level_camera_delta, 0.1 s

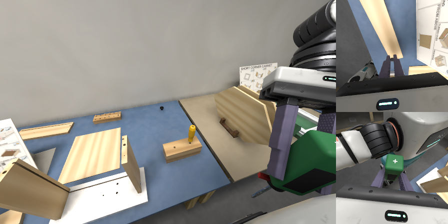R 202 190 72, -27 70 -66, -93 0 38, 42. L -596 475 50, 28 96 1, -32 8 94, 12. Base. Camera 566, 0 64 77, 100 0 0

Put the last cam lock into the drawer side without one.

R500499500500500500490 L533507505503499482488 B500500500
